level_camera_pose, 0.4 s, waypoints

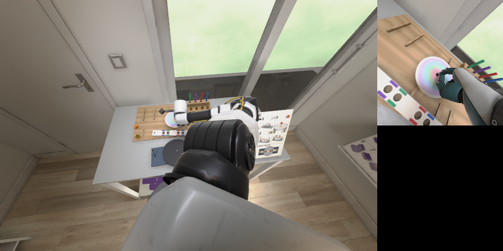R -71 681 541, 2 99 -15, -16 15 97, 0, tips 33 78 95, 29 110 121, 5 40 64, -10 38 59, -22 38 54. Base. Head -67 53. Camera 1549, 0 80 60, 100 0 0
R482670385502599485484515597000t500500500i500500500m500500500r500500500l500500500 B500500500 E500500

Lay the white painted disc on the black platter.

R483672386502599485488515598000t499500499m500499500r500499500 E504498
